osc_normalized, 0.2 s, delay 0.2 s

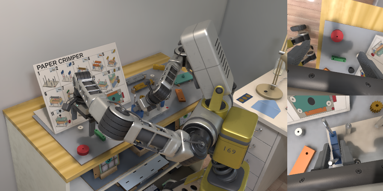R 410 -132 63, 58 -20 -79, -34 -94 -1, 24. L 486 222 169, 0 0 -100, 93 -36 0, 110. Base. Camera -96 1053 1016, 31 -77 -56, -89 -44 10

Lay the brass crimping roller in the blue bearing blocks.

[0.004, -0.002, 0.182, 0.000, 0.000, 0.000, 0.57, 0.000, 0.000, 0.000, 0.000, 0.000, 0.000, -1.00, 0.000, 0.000, 0.000]
